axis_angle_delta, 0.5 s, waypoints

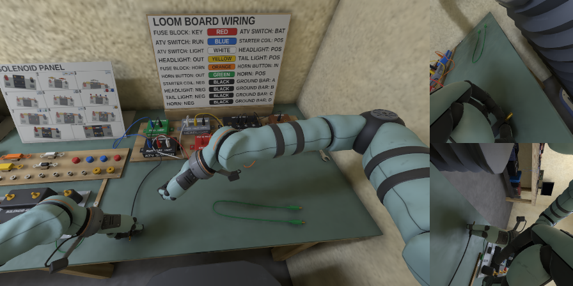R 342 91 146, 46 54 -71, -76 65 -1, 12, tips 13 22 104, 13 56 105, 6 36 62. L 274 215 4, -2 -1 -100, -24 97 0, 2, tips 14 -28 90, 16 -48 91, 5 -38 53. Base. Head -5 43. Camera 121 -6 546, 66 -6 -74, -9 -100 1

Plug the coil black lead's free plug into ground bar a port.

right position: 0.0 0.0 0.1; rotation: 0.05 0.77 -0.64 2.0; gripper: 1.2; thumb: -0.1 0.0 0.1; index: 0.0 0.0 0.0; middle: 0.0 0.0 0.0
left position: 0.0 0.0 0.7; gripper: 0.0; thumb: 0.1 -0.9 -0.5; index: 0.1 0.8 -0.3; middle: 0.0 0.0 0.0
base: 0.0 0.0 0.0
